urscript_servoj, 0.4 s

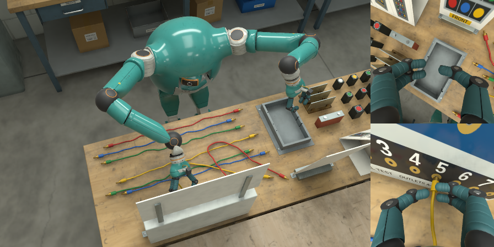R joints 137 71 -115 105 -130 48 -23, 697 -222 971, 80 -1 -60, 21 -93 30, 10, tips 0 -14 130, 12 13 131, -12 14 131. L joints 113 85 -50 110 -96 115 -20, 510 345 1093, 35 31 -89, 42 -89 -15, 22, tips 0 20 130, 12 -19 131, -12 -19 131. Torso joints 386. Base. Camera 1146 -378 2390, -47 16 -87, 31 95 0
servoj([2.3853, 1.2340, -2.0073, 1.8291, -2.2674, 0.8337, -0.4087]) # right
rq_move(234) # right
set_thumb([0.000, -0.014, 0.130]) # right
set_index([0.012, 0.013, 0.131]) # right
set_middle([-0.012, 0.014, 0.131]) # right
servoj([1.9704, 1.4799, -0.8650, 1.9186, -1.6818, 2.0110, -0.3553]) # left
rq_move(211) # left
set_thumb([0.000, 0.020, 0.130]) # left
set_index([0.012, -0.019, 0.131]) # left
set_middle([-0.012, -0.019, 0.131]) # left
set_torso([0.386])
set_base([0.000, 0.000, 0.0000])

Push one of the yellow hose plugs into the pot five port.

rq_move(255) # right
set_thumb([0.000, -0.008, 0.126]) # right
set_index([0.012, 0.006, 0.128]) # right
set_middle([-0.012, 0.007, 0.129]) # right
rq_move(210) # left
set_index([0.012, -0.019, 0.130]) # left
set_middle([-0.012, -0.020, 0.130]) # left
set_base([0.000, 0.000, 0.0001])
